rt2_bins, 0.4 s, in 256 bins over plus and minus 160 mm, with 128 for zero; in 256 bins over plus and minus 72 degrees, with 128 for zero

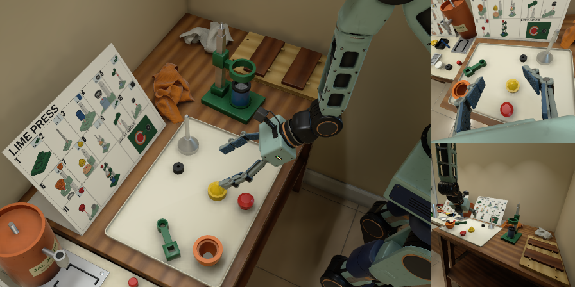R 440 290 155, 58 45 -67, 63 -78 2, 93. Base. Camera 34 836 1100, 39 -48 -78, -77 -64 1

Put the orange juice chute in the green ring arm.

0 86 187 117 127 130 143 84 128 128 128
